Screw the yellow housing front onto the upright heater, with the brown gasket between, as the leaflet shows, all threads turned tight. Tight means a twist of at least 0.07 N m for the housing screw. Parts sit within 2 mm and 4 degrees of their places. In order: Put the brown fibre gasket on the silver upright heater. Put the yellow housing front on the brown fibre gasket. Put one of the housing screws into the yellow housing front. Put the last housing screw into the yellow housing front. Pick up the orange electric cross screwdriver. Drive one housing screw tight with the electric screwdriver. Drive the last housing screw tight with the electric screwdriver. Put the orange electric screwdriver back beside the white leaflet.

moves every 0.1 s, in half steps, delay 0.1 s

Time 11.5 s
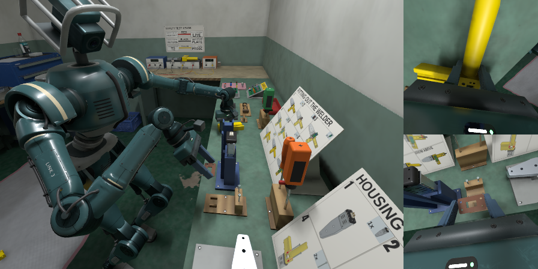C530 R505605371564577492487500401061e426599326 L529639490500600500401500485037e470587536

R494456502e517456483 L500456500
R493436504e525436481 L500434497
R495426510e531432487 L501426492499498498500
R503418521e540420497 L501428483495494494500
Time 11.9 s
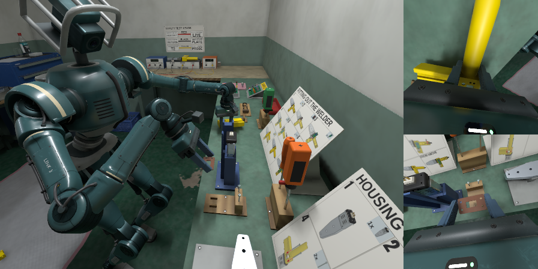C530 R504596372564576491487500401061e430591323 L529631489500600500401500485037e470585536

R511420540499500498500e548412509 L503434476488490489500
R521446567e557428532 L504436468481484482500
R531480587e559446549 L506434461477482477500
R536500593e557466562 L506434455476480476500
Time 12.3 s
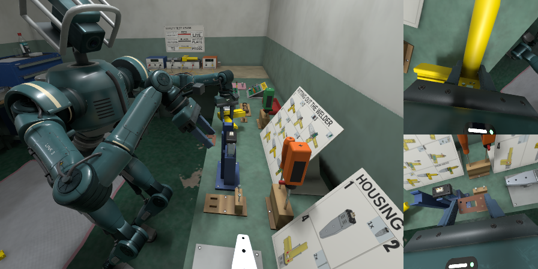C530 R507581380564576491486499401061e440574326 L529616484509599493403507477037e471581538

R532504586 L507434454476480476500
R521506561 L506434455476482476500
R513504536 L507430454476482476500
R506504516 L506430455476480476500
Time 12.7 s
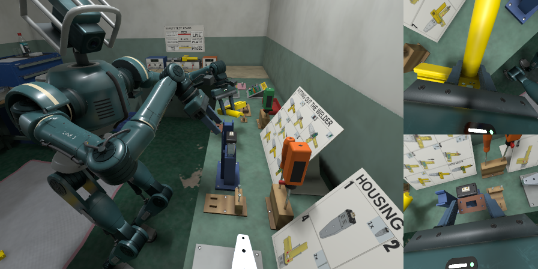C530 R513581397564576490486499401061e450569339 L530602475529593479410519461037e470580539

R502502506 L506432455475480477500
R501500502 L506432455476480476500
L506432455476482476500
L506430458476482476500
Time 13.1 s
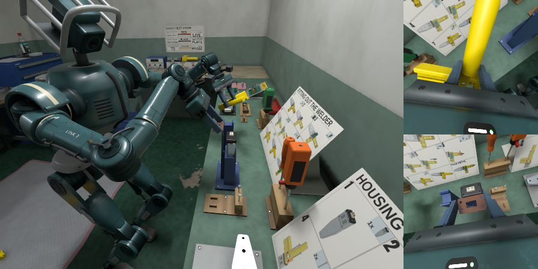C530 R514582400565576491487499401061e451569341 L532587465548582469421526445037e471579538

L504430459477482477500
L504438462480482480500
L504450468483486483500
L502472485491492489500
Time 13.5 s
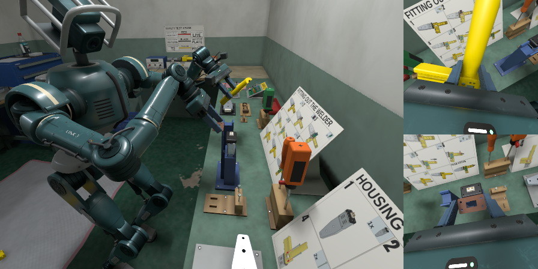C530 R514582399565576491487499401061e451569341 L533573457565567464434528430037e475579534

L502490496496498495500
L500500500
hold
hold
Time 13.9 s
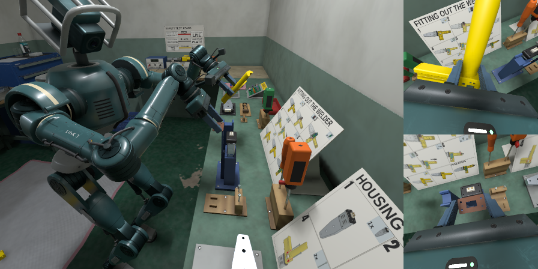C530 R514582399565576491487499401061e451569341 L533569454570562463438527427037e476580532

hold
R516502497501500502500
R534504494501500504500
R546506492501500504500
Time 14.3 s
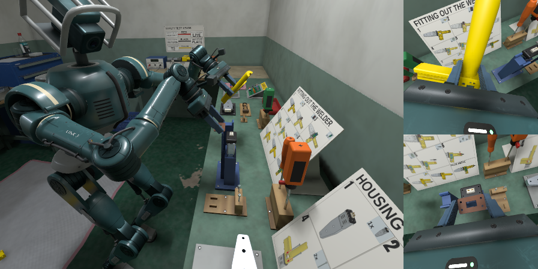C530 R516582399564576491487499401061e451569341 L533569455570562463438527427037e476580532

R547508491501500504500
R534516494
R519524497
R507524499500500500500
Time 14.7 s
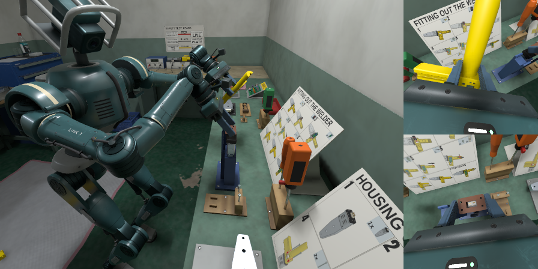C530 R524585397562578491487500401061e452569343 L533569455570562464438527427037e476580532

R502518499
R500510500
hold
hold
